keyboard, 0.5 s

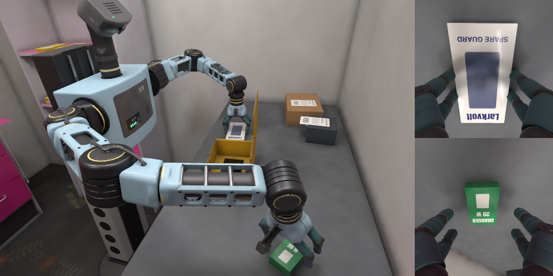R 158 498 367, 22 95 21, -67 -1 75, 89, tips 18 -53 131, 19 53 131, -19 53 131, -19 -52 131. L 101 549 1008, 0 100 0, 98 0 -22, 78, tips 19 45 131, 19 -49 131, -19 -49 131, -19 45 131. Base. Camera 1342, -4 50 87, 100 7 0

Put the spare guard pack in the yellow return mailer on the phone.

R> d1 f1 w1 L> a2 r65 s2 x15
